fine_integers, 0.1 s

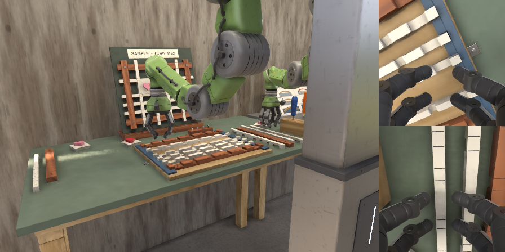R 501 -408 895, 0 0 -100, 1 100 0, 23, tips 18 -20 146, 18 19 147, -18 19 147, -18 -19 147. L 471 230 951, 0 -1 -100, 49 87 -1, 22, tips 18 19 146, 18 -19 146, -18 -20 146, -18 19 146. Base. Camera -398 591 1210, 85 -48 -24, -50 -87 -3
50082,-40781,89523,-83,-31399,-12,2262,1842,-1953,14645,1842,1910,14669,-1842,1909,14669,-1842,-1908,14669,47088,23036,95145,8029,30370,-128,2213,1838,1913,14635,1842,-1900,14623,-1842,-1979,14622,-1842,1878,14610,0,0,0

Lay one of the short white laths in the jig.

50096,-40749,89542,-95,-31381,22,2292,1842,-2012,14651,1842,1940,14678,-1842,1940,14678,-1842,-1940,14678,47000,27662,95970,4486,31166,-3,2229,1838,1908,14630,1842,-1942,14627,-1842,-1918,14621,-1842,1889,14605,14,-14,-2
